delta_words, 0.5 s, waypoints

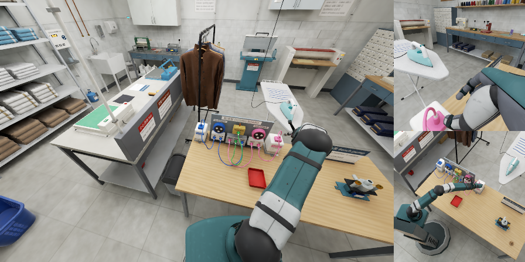R 655 663 660, -11 78 62, 99 2 14, 22, tips 16 22 124, 16 73 125, 7 44 71. Base. Camera 1726, 0 69 72, 100 0 0

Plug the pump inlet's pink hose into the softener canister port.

R left 7 up 45 near 116 cw 6 open 1t500500500i500499500m500500503
